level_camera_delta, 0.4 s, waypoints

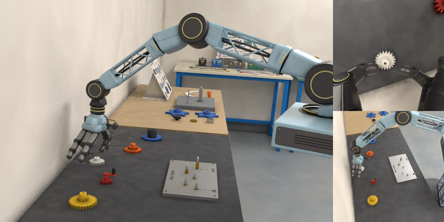R -263 615 1653, -2 100 -3, -52 -3 -86, 46, tips 0 -36 158, 30 125 157, 0 34 160, -30 125 157. Base. Camera 1521, 1 24 97, 100 -6 0

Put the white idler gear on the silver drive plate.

R502513505500500501485t500509500i500500500m500490500r500500500 B500500500
